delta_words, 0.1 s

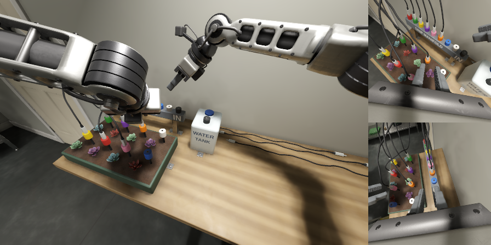R -40 187 430, -62 75 22, 33 -1 94, 24. L -129 211 297, -22 73 65, 97 12 20, 24. Base. Head 0 40. Camera 437, 0 64 77, 100 0 0

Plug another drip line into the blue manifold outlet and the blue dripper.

R right 24 up 11 near 18 tipnear 2 ccw 1 tipright 4 L left 1 up 14 near 7 tipnear 4 cw 8 tipleft 2 B500500500 E500500
